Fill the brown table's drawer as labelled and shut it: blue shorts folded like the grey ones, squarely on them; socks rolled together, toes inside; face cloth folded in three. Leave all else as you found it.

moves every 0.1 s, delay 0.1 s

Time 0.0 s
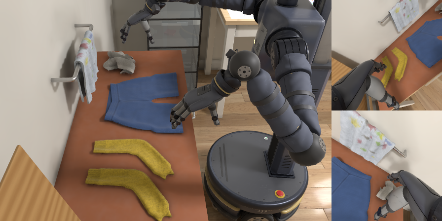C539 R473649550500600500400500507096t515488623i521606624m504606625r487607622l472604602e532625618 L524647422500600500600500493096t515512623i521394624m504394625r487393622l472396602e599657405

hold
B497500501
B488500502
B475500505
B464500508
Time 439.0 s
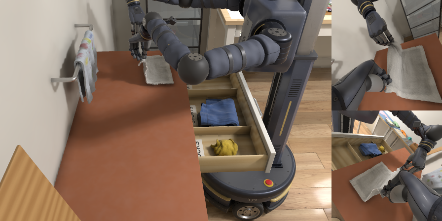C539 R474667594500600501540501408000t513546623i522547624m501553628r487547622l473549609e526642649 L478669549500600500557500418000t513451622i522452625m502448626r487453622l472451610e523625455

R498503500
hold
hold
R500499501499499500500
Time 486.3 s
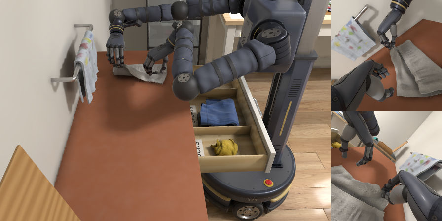C539 R452680556503592462505461408000t515538625i522554627m507552627r488547622l472549609e519648625 L491682545493600498597507524036t515479624i521428625m504427625r488427621l472425609e518650473

R500501500497501500500 L501502501501484497500e492482513
R500500500497500500500 L500502501501484497500e491472512
R500500501498500500500 L500503500501483498500e492472512
R500500500498500500500 L500503500501483498500e493475512
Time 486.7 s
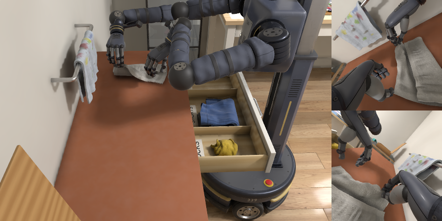C539 R452681556503591458505458409000t515538625i522554627m507552627r488547622l472549609e519649625 L492683545496600499589504545036t515479624i521428625m504427625r488427621l472425609e516643477

R500500500498500500500 L500503500500483498500e494478514
R501501501498500500500 L499503500500483499500e496484514
R500500501498500500500 L499504500501483499500e497486512
R500500500498500500500 L499506500501483499500e498491511
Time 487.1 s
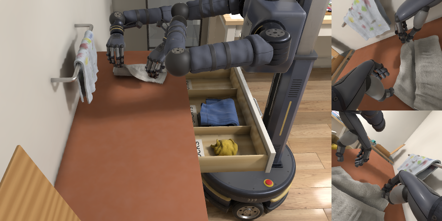C539 R452681556503590456505456410000t515538625i522554627m507553627r488547622l472549609e519650626 L492685545499600499575502567036t515479624i521428625m504427625r488427621l472425609e513634482

R500501500498500500500 L499508500501483499500e498494513
R500500501498500500500 L499509500501483499500e499495511
R501502501498500500500e501503502 L499509500500484500500e499497511
L499509500500485500500e499496509
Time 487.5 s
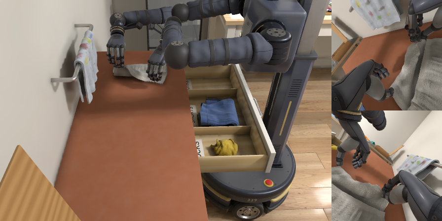C539 R452681556503588453505453412000t515538625i522554627m507553627r488547622l472549609e520650626 L491688545500600500552499585036t515479624i521428625m504427625r488427621l472425609e512630489

R500501500499500500500 L501511500500491499500e499496508
R499498500 L500509500500497500500e499494504
L500511500e500498503
L500510500e500498501
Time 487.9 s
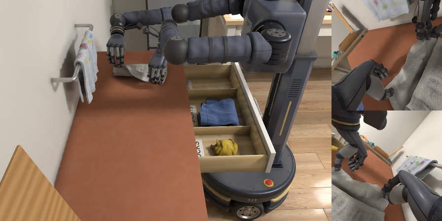C539 R452681556503587451505451413000t515538625i522554627m507553627r488547622l472549609e520652626 L491693545500600500542500591036t515479624i521428625m504427625r488427621l472425609e512629491

L500508500e500498502
L500506500e499496501
Le500496501
hold
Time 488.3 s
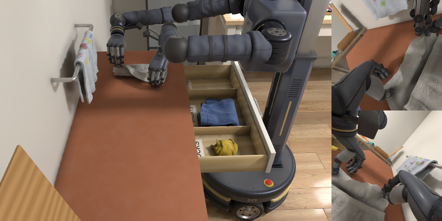C539 R452681556503587451505451413000t515538625i522554627m507553627r488547622l472549609e520651626 L491696545500600501542499591036t515478624i521428625m504427625r488427621l472425609e512628492

hold
L501502499500500500500
hold
L500502500
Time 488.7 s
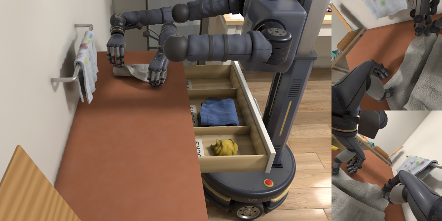C539 R452681556503587451505451413000t515538625i522554627m507553627r488547622l472549609e520651626 L491696545500600501542499591036t515478624i521428625m504427625r488427621l472425609e512627492

Lt500497500i500503500m500503500r500504500l500504500
Lt500496500i500504500m500504500r500505500l500505500
L501503501i500504500
L501503501t500496500i500504500m500504500r500505500l500505500
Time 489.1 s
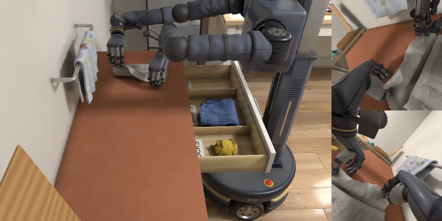C539 R452681556502587451505451413000t515538625i522554627m507553627r488547622l472549609e520651626 L491696545500600501542499591032t515477624i521431625m504430625r488431621l472429609e512627492

L501502501500500499500t500496500i500504500m500504500r500505500l501505500
L501503501i500504500m500504500l501506500
L501503501t500497500i500504500m499504500r500505500l500506500
L502502501500500500500t501496500i500504500m499504500r500505500l500505500
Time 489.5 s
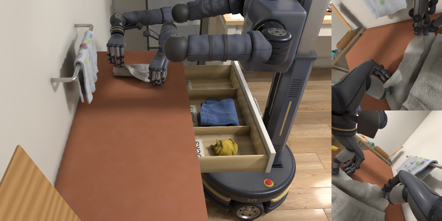C539 R452681556502587452505451413000t515538625i522554627m507553627r488547622l472549609e520651626 L491696546501600502542498591024t514474624i521435625m504435625r488436621l473435609e512628492

L502502502i500504500m500504500r500505500l500505500
Lt500497500i500504500m500504500r500505500l500506500
L501502502t500497500i500505500m500504500r500505500l500506500
L501502502500500499500t500497500i500505500m500504500r500505500l500506500
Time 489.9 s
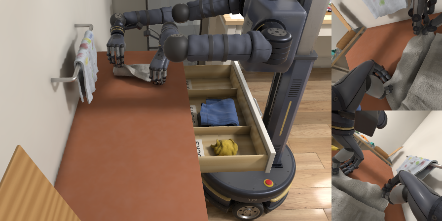C539 R452681556503587452505451413000t515538625i522554627m507553627r488547622l472549609e520651626 L492696547501600502542498591015t515470624i521440625m504440625r488442622l472442610e512628493

L502502502t500497500i500505500m500504500r500505500l500506500
L502502502501500500500t500497501i500505500m500504501r500505500l500506500
Lt500497501i500506500m500504500r500505500
L501502502t500497501i500506500m500505500r500505500
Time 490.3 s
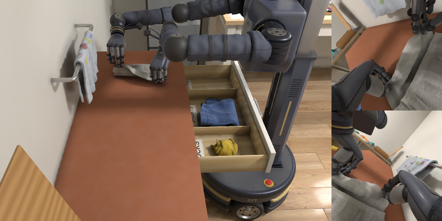C539 R452681556503587452505451413000t515538625i522554627m507553627r488547622l472549609e520651626 L492696548501600503542497591006t515466624i521445626m504445626r488449622l472450610e512628493

Lt500495500i500507499m500506500r500504500
Lt500494500i500508498m500506500
Lt501493500m500506500
Lt502489497i499509497m501504498
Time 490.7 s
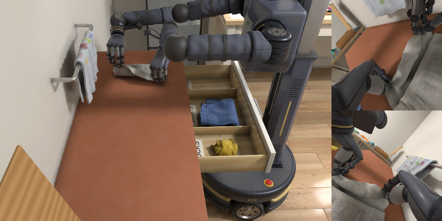C539 R452681556502587452505451413000t515538625i522554627m507553627r488547622l472549609e520651626 L492695548501600503542497591001t514464625i522447626m504449627r488453622l472451610e512628494

Lt504472489i497518493m501509495
Lt506459478i496525488m502513492
Lt507456475i495526487m501515492
Li495519489
